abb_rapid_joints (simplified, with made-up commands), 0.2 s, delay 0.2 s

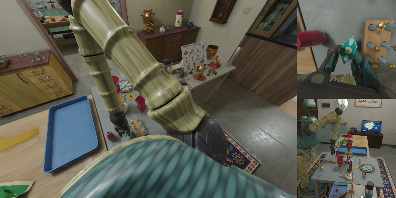R joints 127 0 11 141 33 16 12, 424 -152 100, 0 0 -100, -61 -79 0, 40. Torso joints 831. Base. Head -48 49. Camera 103 -58 817, 44 -48 -76, -74 -67 0
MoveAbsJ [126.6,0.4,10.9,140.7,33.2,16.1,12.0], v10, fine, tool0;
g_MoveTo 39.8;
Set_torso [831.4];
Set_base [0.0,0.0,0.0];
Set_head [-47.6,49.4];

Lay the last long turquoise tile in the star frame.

MoveAbsJ [136.6,0.6,1.0,139.0,29.5,2.9,6.1], v300, fine, tool0;
g_MoveTo 30.2;
